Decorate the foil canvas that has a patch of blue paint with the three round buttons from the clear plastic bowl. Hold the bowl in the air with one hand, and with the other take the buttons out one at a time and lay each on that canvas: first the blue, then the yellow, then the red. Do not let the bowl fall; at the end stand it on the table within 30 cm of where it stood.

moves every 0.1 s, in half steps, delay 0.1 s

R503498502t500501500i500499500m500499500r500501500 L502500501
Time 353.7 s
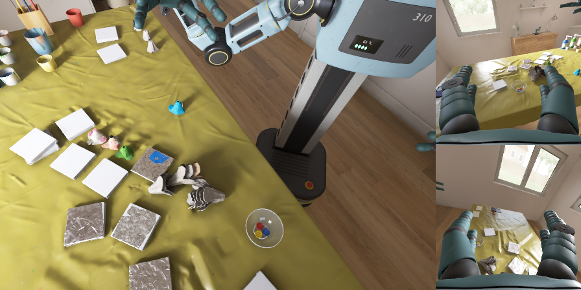C558 R489551344530507405410469469112t519434631i519566631m481566631r481434631e505613417 L613586296405509469470511595111t519566631i519434631m481434631r481566631e711622358

R501512498505508497500t500512500i500488500m500488500r500512500 L483516499501500498500
R501532493511518489500 L452542496505500494500
R500552487518528484500t500511500i500489500m500489500r500511500 L423566491507500491500
R498564486522534479500t500510499i500490499m500490499r500510499 L406582487507500488500
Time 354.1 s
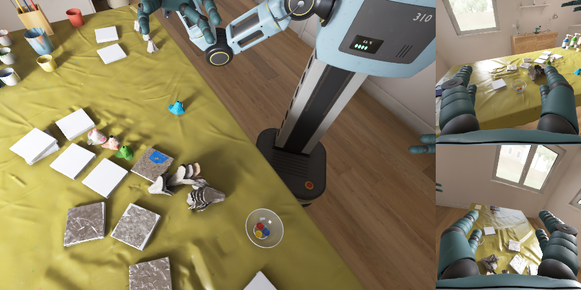C558 R489555343523511403407474475092t519446631i519555632m481555632r481445632e507615418 L608591295406512470471510595111t519566631i519434631m481434631r481566631e708623356

R500568484523536477500t500511500i500490500m500490500r500510500 L399588487507500488500
R500570484523538477500t500511500i500489500m500489500r500511500 L397590488508502486500e422526477
R500570484524538479500t500505500i500489500m500489500r500511500 L396590490508502486500
R500570484524538479500t500505500i500496500m500496500r500504500 L396590490508502486500
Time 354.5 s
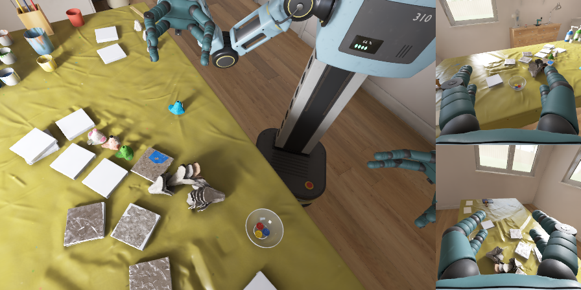C558 R488568340504523403401489494067t519458631i519542631m481542631r481458631e512619423 L590607292407521471472508596111t519566631i519434631m481434631r481566631e697627352

R500568484524538479500t500504500i500496500m500496500r500504500 L396590490508500486500
R500568484524538479500i500495500m500495500r500505500 L396590490508500486500
R498568483524538479500t500512498i500480497m500480497r500520497 L397590488508500486500
R498568483524538479500t500506499i500492499m500492499r500508499 L397588488508500486500
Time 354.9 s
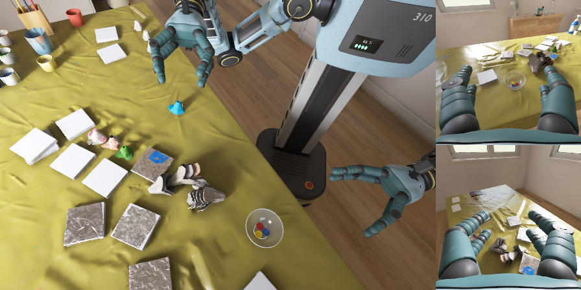C558 R487578338489534407401499511056t519463631i519535631m481535631r481465631e515621427 L575619291408527472473505596111t519566631i519434631m481434631r481566631e684629349

R498568483523538477500t500499500i500503500m500503500r500497500 L397588488510500485500e404500486
R501566483523538477500t500494501i500509501m500509501r500491501 L397588488510500485500
R498568483523538477500 L397590488511500486500
R499568482524538479500 L396590490510500487500
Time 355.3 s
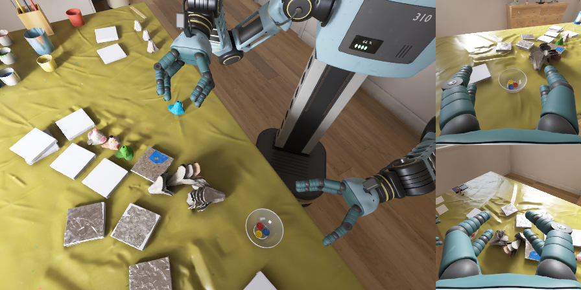C558 R486589335476548415406509532058t519463631i519537631m481537631r481463631e515620428 L559633288410536474473502596111t519566631i519434631m481434631r481566631e670629347

R499568482524538479500 L406580490506500489500
R499568482524538479500 L425566492505500491500
R498566483523538477500e471476485 L448546495503500492500
R498568483523538477500 L470528497
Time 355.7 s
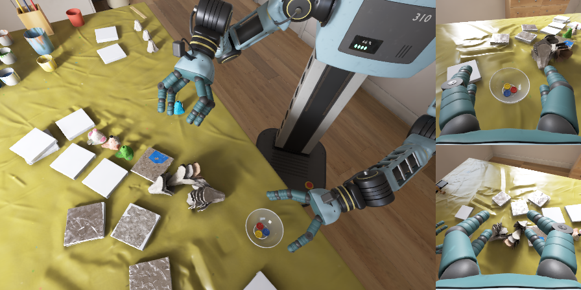C558 R485601331466563430417515554059t519462631i519538631m481538631r481462631e512618427 L545645286412541476474500597111t519566631i519434631m481434631r481566631e657625344

R496568482524538479500
R498568480524538479500
R498568480524538479500 L500500500
R496568482523538477500
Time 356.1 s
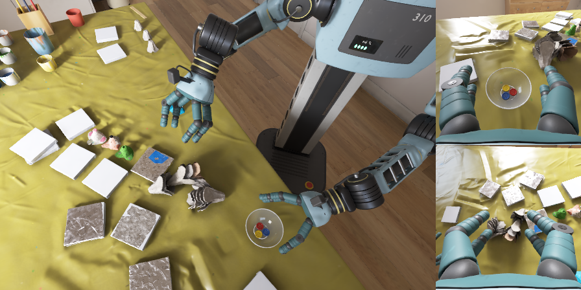C558 R484613328462576447432516572059t519462631i519538631m481538631r481462631e507615422 L544647286413542476474500596111t519566631i519434631m481434631r481566631e655624344

R497554488519530482500
R499534492
R501514498507508495500
hold
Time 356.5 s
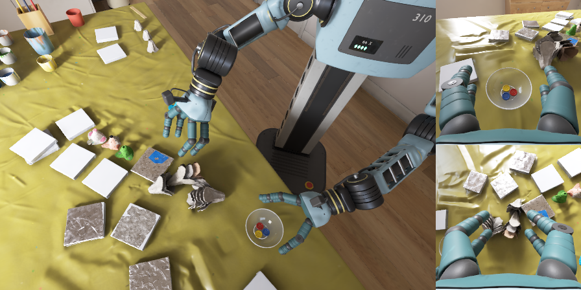C558 R483619327461581456441514579059t519462631i519538631m481538631r481462631e506614416 L544647286413542476474500596111t519566631i519434631m481434631r481566631e655624344

hold
hold
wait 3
R504496501 L505496504
hold
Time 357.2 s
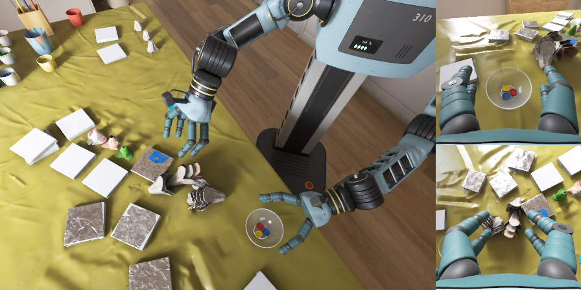C558 R483619327462582457441514579059t519462631i519538631m481538631r481462631e506614416 L544647286413542476474500596111t519566631i519434631m481434631r481566631e655624344

hold
R503496502
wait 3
L488518499
L478538496
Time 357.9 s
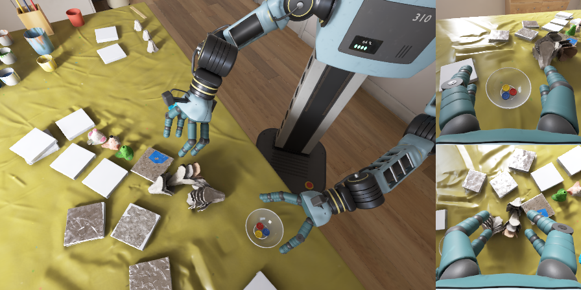C558 R484618327462582457441514579059t519462631i519538631m481538631r481462631e506613416 L544646286413542476474500596111t519566631i519434631m481434631r481566631e655624344

L475558496
L484568498
L493566499
L499554502
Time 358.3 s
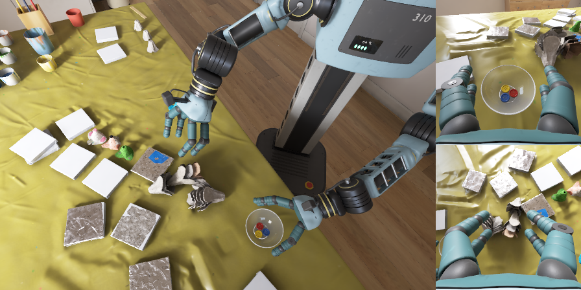C558 R483618327462582457441514579059t519462631i519538631m481538631r481462631e506613416 L541655286412542476474500597111t519566631i519434631m481434631r481566631e650622344

L502540501
L502524501
L502512501
hold
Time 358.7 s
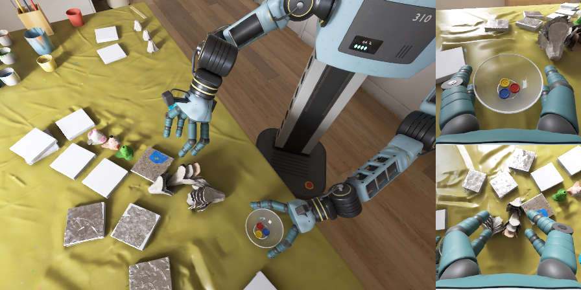C558 R484618327462582457441514579059t519462631i519538631m481538631r481462631e506613416 L540662285412542476474500596111t519566631i519434631m481434631r481566631e648621344

hold
L503500502
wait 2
Lt500495500i500505500m500505500r500495500
hold
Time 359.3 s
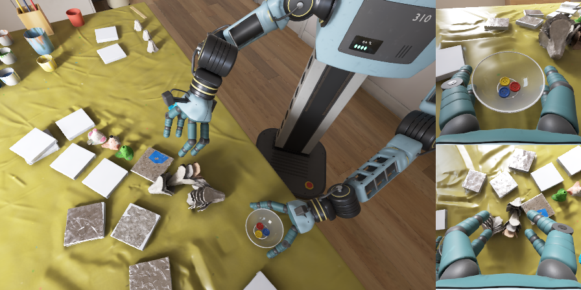C558 R484618327462582457441514579059t519462631i519538631m481538631r481462631e506613416 L540662285413542476474500596111t519565631i519435631m481435631r481565631e648621344

Lt500495500i500505500m500505500r500495500
Lt500495500i500505500m500505500r500495500
Lt500495500i500505500m500505500r500495500
Lt500497500i500505500m500505500
Lt500501500i500499500m500504500r500496500
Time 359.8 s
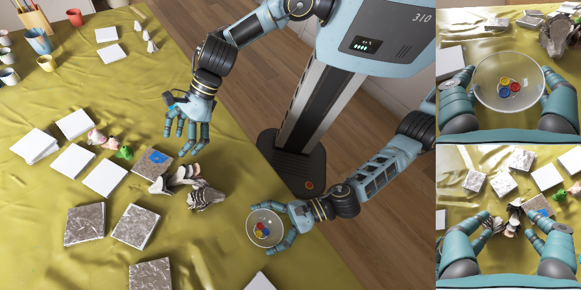C558 R484618327462582457441514579059t519462631i519538631m481538631r481462631e506613416 L540662285413542476474500596101t519558631i519441631m481442631r481558631e648621344

Lt500502500m500504500r500496500
Lm500504500r500496500
Lm500504500r500496500
Lm500504500r500496500
Lm500504500r500496500
Lm500504500r500496500
Lm500504500r500496500
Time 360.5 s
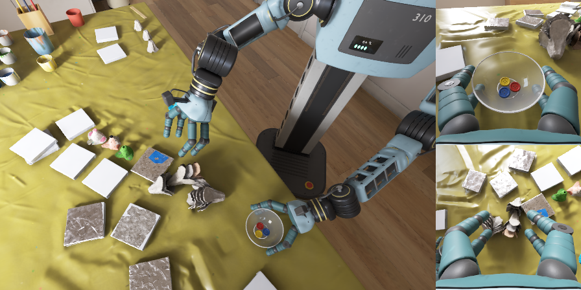C558 R484618327462582457441514579059t519462631i519538631m481538631r481462631e506613416 L540662285413542476474500596104t519560631i519439631m481451631r481549631e648621344

Lm500504500r500496500
Lm500504500r500496500
Lm500504500r500496500
Lm500505500r500495500
hold
Lm500505500r500495500
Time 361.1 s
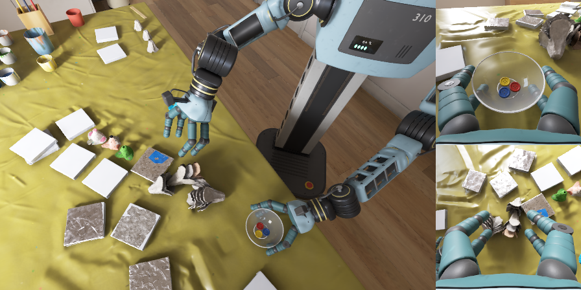C558 R484618327462582457441514579059t519462631i519538631m481538631r481462631e506613416 L540662285413542476474500596104t519560631i519439631m481458631r481542631e648621344

Lm500505500r500495500
Lm500505500r500495500
Lt500497501i500505501m500503500r500497500
Lt500491502i500513503m500511499r500489499
Lt500486502i500521503m500518497r500482497
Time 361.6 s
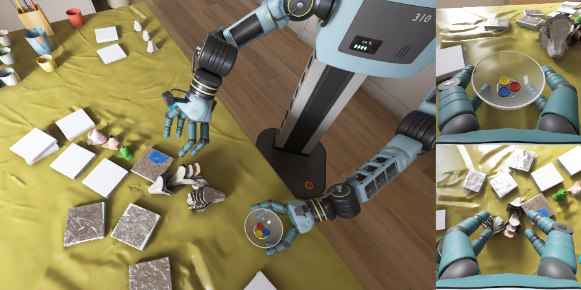C558 R484618327462582457441514579059t519462631i519538631m481538631r481462631e506613416 L540662285413542476474500596101t519559631i519441631m481461631r481539631e648621344

Lt500485502i500522503m500520497r500480497
Lt500487502r500482497
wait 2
R503494502e496492502 L503492502e495496503
R503480502e496478502 L503480502e495482503
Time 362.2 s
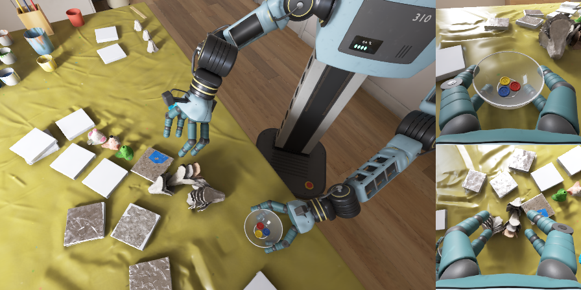C558 R484618327462582457441514579059t519462631i519538631m481538631r481462631e506613416 L540662285413542476474500596093t519555632i519445632m481465631r481535631e648621344

R503462502e497460500 L502460501e495464503
R502444501e497448498 L502442501e497450500
R502432501e497440495 L503432502e501444498
R502432501e497440495 L503430502e501442498
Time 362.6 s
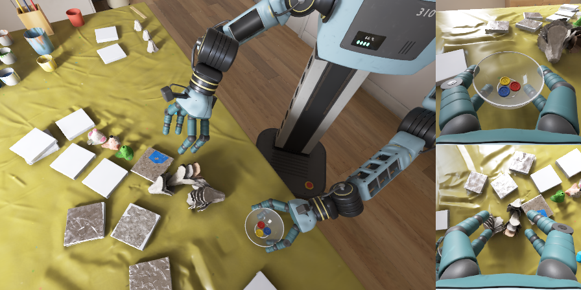C558 R484613327462582457441514579059t519462631i519538631m481538631r481462631e505606416 L540656285413542476474500596093t519555632i519445632m481465631r481535631e648615345

R502440501e500442497 L503438502e498440499
R503456502e503450502 L502456501e493444499
Le492462501
hold
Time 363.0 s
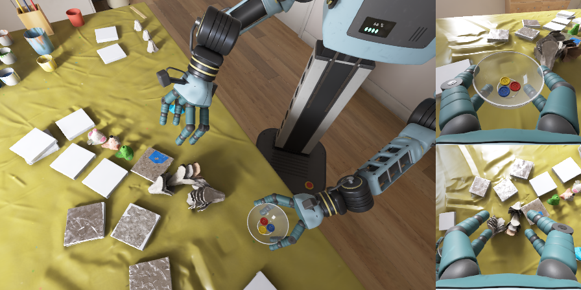C558 R484604327462582457441514579059t519462631i519538631m481538631r481462631e505598416 L540647285413542476474500596093t519555632i519445632m481465631r481535631e648607345

hold
R503498500 Li500518501
hold
L503496502
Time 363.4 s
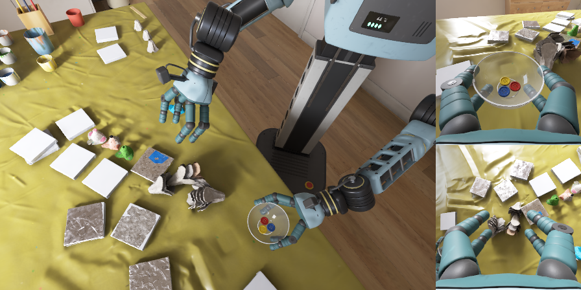C558 R484604327462582457441514579059t519462631i519538631m481538631r481462631e505598416 L540647285413542476474500596093t519555632i519446632m481465631r481535631e647607345

hold
R523504500498494499500 L507486511496504499500
R562514495498484496500 L512470527490512497500
R599526491498474493500 L519464553484518495500
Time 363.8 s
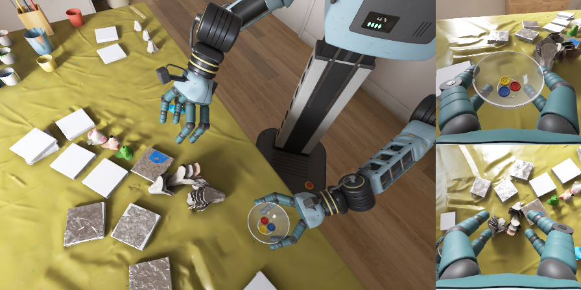C558 R485604327462582456440515579059t519462631i519538631m481538631r481462631e506599417 L540647286413542476474501597092t519555632i519446632m481465631r481535631e649607345

R624532488497468490500e524526509 L528472581481522492500
R632534487496464489500e524524509 L534488603479522491500i500516502
R635536487496462489500e525524507 L535500614479522491500
R634538485496462489500e525524504 L533504607482520494500
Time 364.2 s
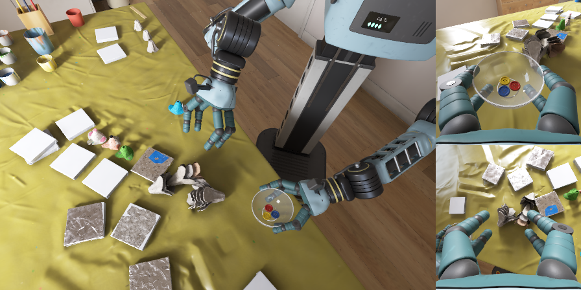C558 R503609325474582450429518568059t519462631i519538631m481538631r481462631e510603418 L544643298412544481485512598092t519555632i519446632m481465631r481535631e659614349

R635540484497462488500e524524499 L526504587487516495500
R632542484497462488500 L519502560491512495500
R628544483495460486500
R610556480496466489500
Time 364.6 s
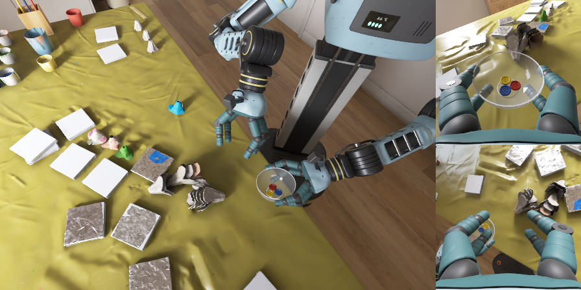C558 R523615322489582445418524552059t519462631i519538631m481538631r481462631e514606418 L548644311412546485494520598093t519555632i519446632m481465631r481535631e665617353

R585578473496476492500
R556588470
R533580475
R515558484500498500500
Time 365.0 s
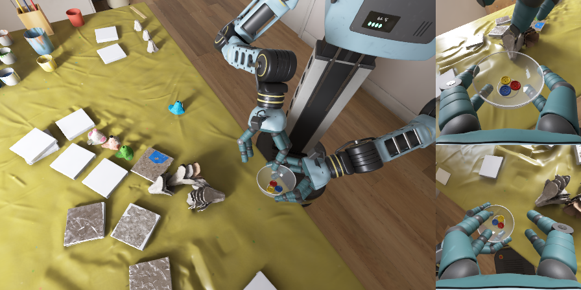C558 R536627318499582443413528541059t519462631i519538631m481538631r481462631e519610418 L548644312412546486495520598093t519555632i519446632m481465631r481535631e665617353

R508536493
hold
R503506500
hold
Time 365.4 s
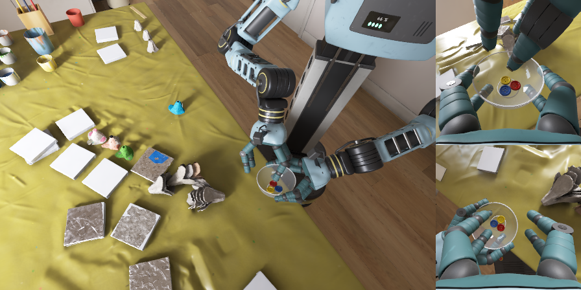C558 R538633316500582443413528540059t519462631i519538631m481538631r481462631e520611419 L548644312412546486495520598093t519555632i519446632m481465631r481535631e665617353

hold
hold
R507538498501498493500e503502510
R509574495501498486500e510506516
R512586494501498486500
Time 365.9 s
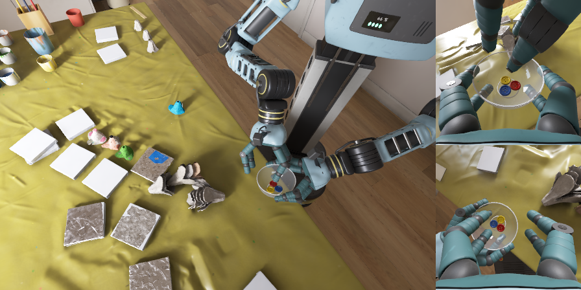C558 R538635316501582443413529540059t519462631i519538631m481538631r481462631e520612419 L548644312412546486495520598093t519555632i519446632m481465631r481535631e665617353

R511570496
R510544497
R508526499
R503514502503500502500
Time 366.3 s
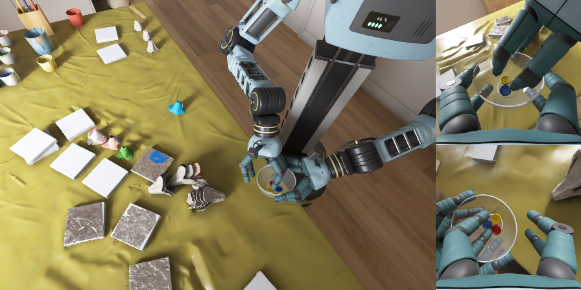C558 R539646315506582443415534540059t519462631i519538631m481538631r481462631e523613421 L548644312412546486495520598093t519555632i519446632m481465631r481535631e665617353

R498504506505500507500
R494500508507500511500
R493498509507502513500
R493496509508506516500
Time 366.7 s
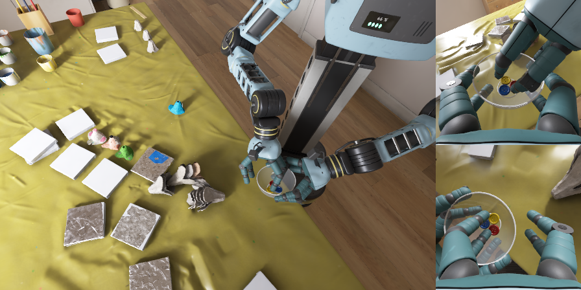C558 R539647315504583445414531540059t519462631i519538631m481538631r481460631e523613420 L548644312412546486495520598093t519555632i519446632m481465631r481535631e665617353

R493496509508508519500r500503500
R492496507505508519500r500504500
R491496505500504520500r500505500
R490496503495498519500r500507500
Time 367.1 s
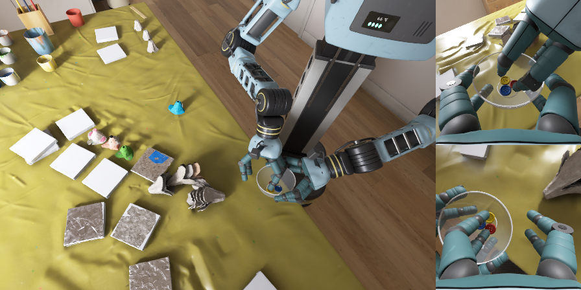C558 R537646317495585448413522544059t519462631i519538631m481538631r481458631e523613419 L548644312412546486495520598093t519555632i519446632m481465631r481535631e665617353

R490496500490492520500
R488496496488488521500r500508500 Lt500490501i501515502r500484498
R488496493486484522500 L503498502
R489496489486478517500r500506500
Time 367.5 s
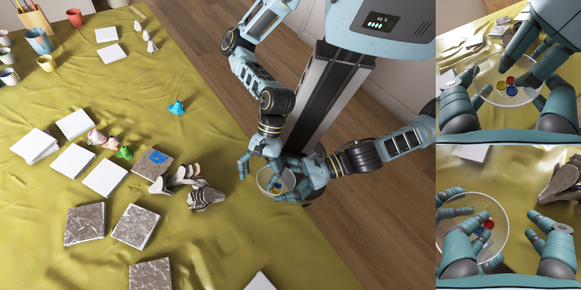C558 R535646316489582443410515540059t519462631i519538631m481538631r481462631e522612421 L548644312412546486495520598093t519555632i519446632m481465631r481535631e665617353

R490498484487472513500e469476511
R489498481484466508500e460468512
R489498479479462507500r500502501
R492498481479462507500r500501501
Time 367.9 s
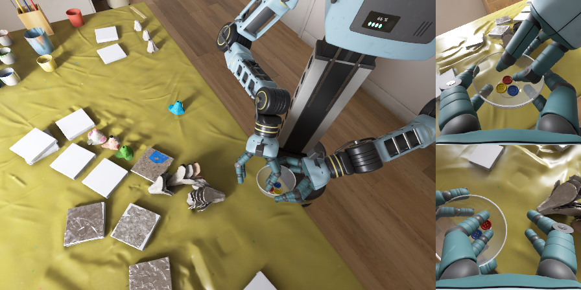C558 R534645314493576436404512525059t519462631i519538631m481538631r481465631e516608423 L548644312412546486495520598093t519554632i519445632m481465631r481535631e665617353

R495496483481466508500r500500501
R498496486485470509500
R498496486487474510500r500499500
R501494486487474510500
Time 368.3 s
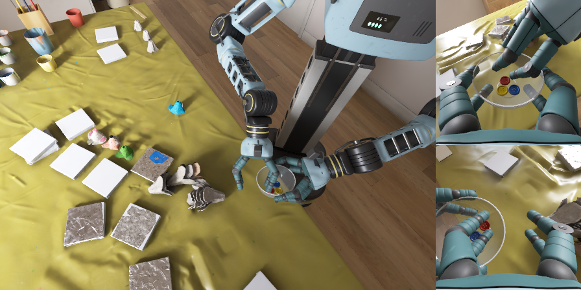C558 R533645311503570428401510506059t519462631i519538631m481538631r481464631e512604424 L548644312412546486495520598093t519554632i519445632m481465631r481535631e665617353

R503494487489476511500
R504494488489476511500
R505494487487476513500r500499500
R508492486485474516500
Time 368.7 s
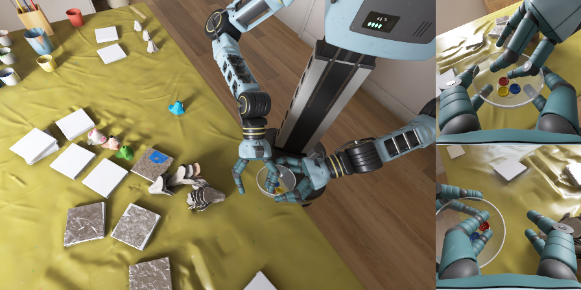C558 R533644309509566425400505493059t519462631i519538631m481538631r481463631e509601423 L548644312412546486495520598093t519554632i519445632m481465631r481535631e665617353

R511490486482474519500
R507486491r500498500
R504480498492494507500
R504466511501508498500r500496501
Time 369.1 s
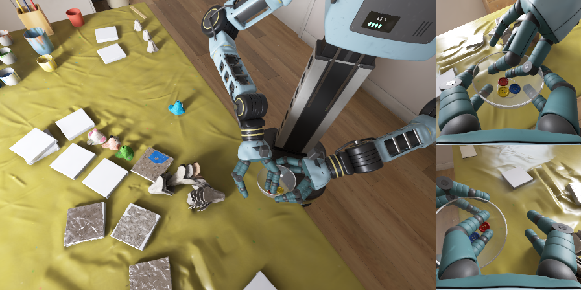C558 R534642307513561422402496480059t519462631i519538631m481538631r481465631e507598423 L548644311412546485495520598093t519554632i519445632m481465631r481535631e665617353

R508454522506520492500r500495501
R510458526509530489500r500498500e516514515
R510470523510538487500
R508484519511544486500r500501500
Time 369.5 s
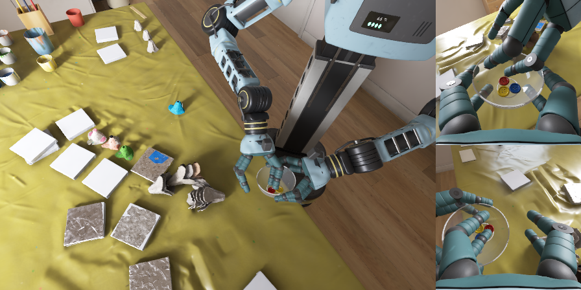C558 R535637309508563423400500490059t519462631i519538631m481538631r481461631e509600425 L548644312412546486495520598093t519554632i519445632m481465631r481535631e665617353

R506490515511546486500
R508494516512546484500
R508494516511546486500
R506494518511548486500
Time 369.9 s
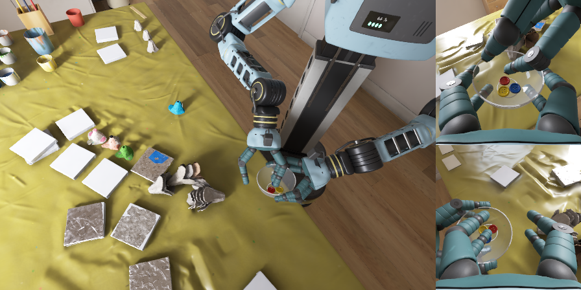C558 R535635312495567426401508514059t519462631i519538631m481538631r481462631e516608425 L548644312412546486495520598093t519554632i519445632m481465631r481535631e665617353

R509494517511548486500
R508494516511548486500e548538474
R509494517511546486500e545534469
R509494517512546484500e543530468
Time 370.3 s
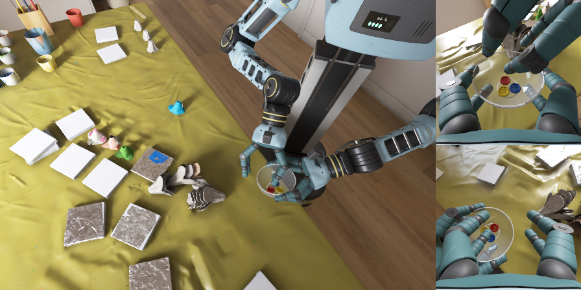C558 R536635315482573433409514539059t519462631i519538631m481538631r481462631e524614422 L548644312412546486495520598093t519554632i519445632m481465631r481535631e665617353

R509494517512546484500e546528465
R508494516512546484500e548526461 Lt499491502i501515502m501516498r501484498
R508496516511546486500e546524460
R508496516511546486500
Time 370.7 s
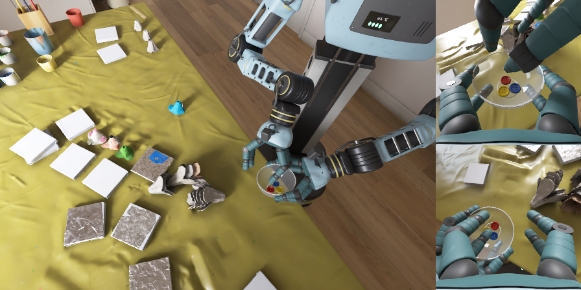C558 R537634317474578444423518561059t519462631i519538631m481538631r481462631e531618416 L548644312412546486495520598093t519555632i519445632m481465631r481535631e665617353

R508496516511544486500e556524460
R506496512509534489500e555520469
Re546514480
hold
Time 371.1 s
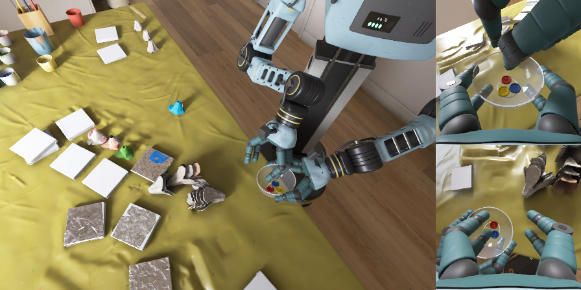C558 R537634320469583454440520577059t519462631i519538631m481538631r481462631e539621412 L548644312412546486495520598093t518555632i519445632m481465631r481535631e665617353

hold
hold
hold
R502498501
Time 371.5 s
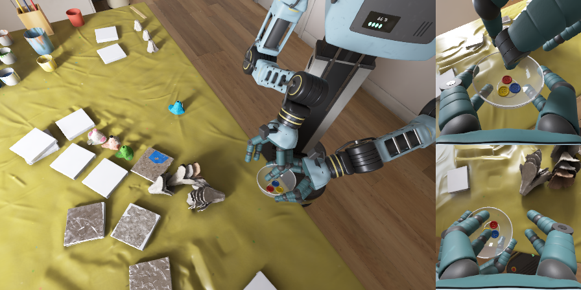C558 R537634320468584456442519579059t519462631i519538631m481538631r481462631e541622411 L548644312412546486495520598093t518555632i519445632m481465631r481535631e665617353

hold
R503500500498494499500
R502504497495482496500
R502508494493470492500
R501512493491464488500
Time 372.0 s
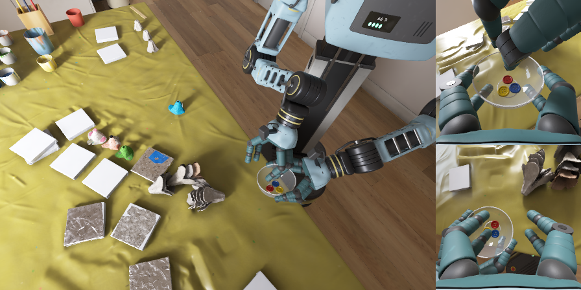C558 R538634319473584453436521574059t519462631i519538631m481538631r481462631e540621413 L548644312412546486495520598093t518555632i519445632m481465631r481535631e665617353

R500514490491460488500
R500514490491458488500
R501514488491458488500
R502514491490458487500
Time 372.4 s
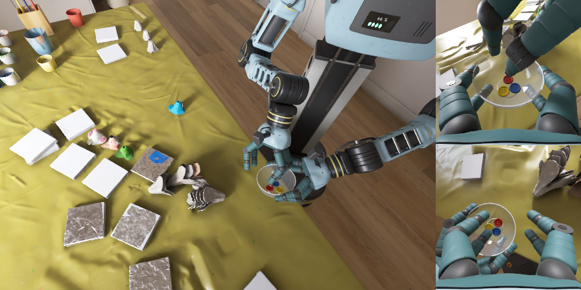C558 R538637317489583445423528558059t519462631i519538631m481538631r481462631e536620418 L548644312412546486495520598093t518555632i519445632m481465631r481535631e665617353

R506520489490462490500
R509532489492468491500e477488520
R513542490493478492500
R513544490495486496500
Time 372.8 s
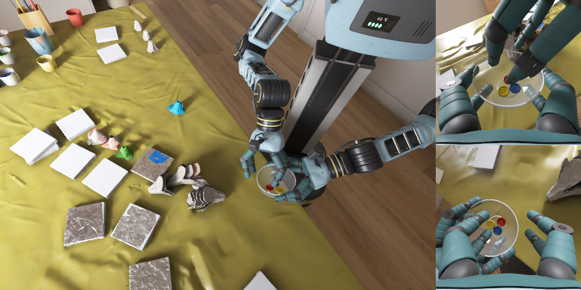C558 R539641315504581441416535542059t519462631i519538631m481538631r481462631e532618421 L548644312412546486495520598093t518555632i519445632m481465631r481535631e665617353

R512538494
R508528496
R506518499502500501500
R502508504506500502500
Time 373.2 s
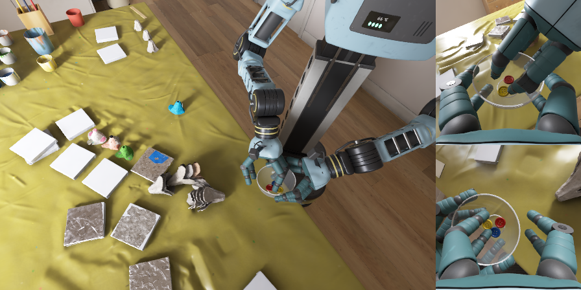C558 R540647314507580440415536539059t519462631i519538631m481538631r481462631e533618422 L548644312412546486495520598093t518555632i519445632m481465631r481535631e665617353

R499504507509500505500
R495500509511498506500
R494500511509500507500
R493498509508500509500
